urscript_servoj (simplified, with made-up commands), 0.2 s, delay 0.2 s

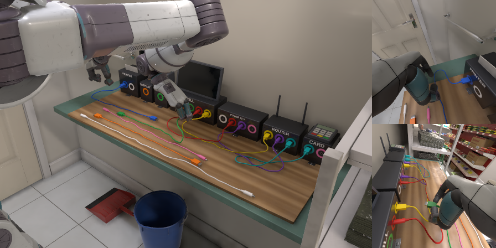R joints 98 15 -122 88 -99 99 18, 654 -111 83, 28 -17 -95, -45 -89 2, 4, tips 24 39 133, 27 72 136, 9 56 78. L joints 102 47 -124 108 -124 93 -8, 630 353 111, 27 5 -96, 12 -99 -2, 13, tips 24 -35 133, 26 -82 135, 9 -54 93. Torso joints 557. Base. Camera -223 -839 730, 66 55 -51, 64 -77 0
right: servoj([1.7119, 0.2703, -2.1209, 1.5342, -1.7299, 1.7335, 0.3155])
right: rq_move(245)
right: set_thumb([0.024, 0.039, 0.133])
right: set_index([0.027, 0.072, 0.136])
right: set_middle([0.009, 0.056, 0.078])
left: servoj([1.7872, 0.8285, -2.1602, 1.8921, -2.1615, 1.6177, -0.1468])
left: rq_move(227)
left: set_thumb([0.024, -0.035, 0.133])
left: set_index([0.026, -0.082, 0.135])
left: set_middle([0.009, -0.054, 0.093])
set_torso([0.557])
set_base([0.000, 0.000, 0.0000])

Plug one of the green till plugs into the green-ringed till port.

right: servoj([1.7246, 0.1870, -2.1649, 1.5373, -1.8601, 1.6460, 0.1374])
right: rq_move(255)
right: set_thumb([0.026, 0.053, 0.127])
right: set_index([0.030, 0.057, 0.128])
right: set_middle([0.009, 0.056, 0.077])
left: servoj([1.7845, 0.8271, -2.1607, 1.8895, -2.1613, 1.6158, -0.1473])
left: rq_move(226)
left: set_thumb([0.024, -0.034, 0.133])
left: set_index([0.026, -0.082, 0.136])
